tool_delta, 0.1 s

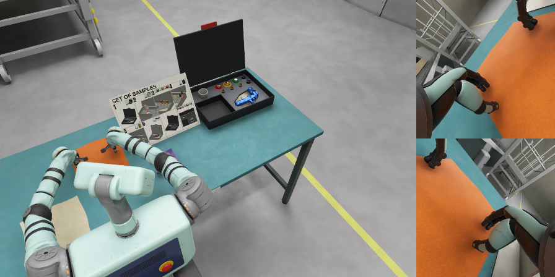R -497 1164 964, 0 100 0, -59 0 81, 36, tips 12 15 104, 18 64 105, 4 64 105. L -654 1164 867, 0 100 0, 38 0 -93, 36, tips 12 -15 104, 18 -64 105, 3 -63 105. Base. Camera 1180, 0 75 66, 100 0 0

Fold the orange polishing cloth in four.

R500500502500500500501t500500500i500499500 L500500502t500500500i500501500
